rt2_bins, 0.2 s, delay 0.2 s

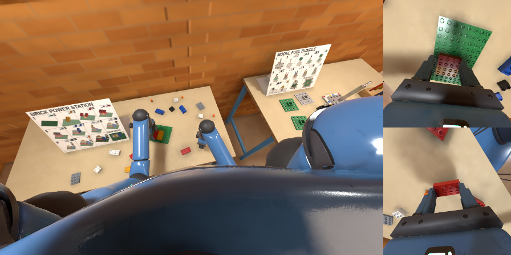R 335 -143 799, 0 0 -100, -82 57 0, 57. L 469 163 794, 0 0 -100, 95 -33 0, 61. Base. Camera 90 -14 1571, 42 -9 -90, -22 -98 0

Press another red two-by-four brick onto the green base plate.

0 147 165 133 129 127 136 128 105 165 133 128 129 173 129 128 128 128
